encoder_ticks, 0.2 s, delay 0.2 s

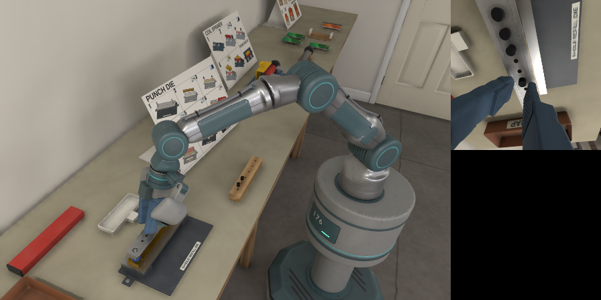R joints 5 44 64 10 55 -17, 784 -31 103, 29 11 -95, -14 99 7, 19. Torso joints 36. Base. Camera 940 584 820, -41 -69 -60, -88 47 6
2104,2552,2781,2156,2671,1857,19,36,0,0,2048

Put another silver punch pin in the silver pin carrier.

2129,2413,3007,2149,2582,1880,19,36,0,0,2048
